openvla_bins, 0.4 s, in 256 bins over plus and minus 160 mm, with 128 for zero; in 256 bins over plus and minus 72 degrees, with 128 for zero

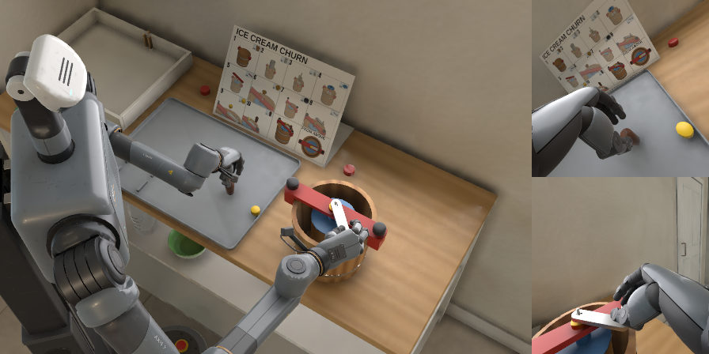R 195 122 1566, 23 -26 94, 93 -23 -29, 13, tips 17 32 123, 25 62 125, 6 62 125, -13 40 67. L -97 0 1868, 3 60 80, -42 73 -54, 33, tips 17 -23 123, 26 -72 125, 6 -73 124, -13 -40 66. Base. Camera 1572, -2 -61 -79

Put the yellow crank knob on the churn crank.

128 128 128 128 128 128 34 128 128 128 128 128 128 128 128 128 128 128 128 158 150 106 128 127 127 76 128 125 128 128 130 128 128 129 128 128 128 127 128 128 128
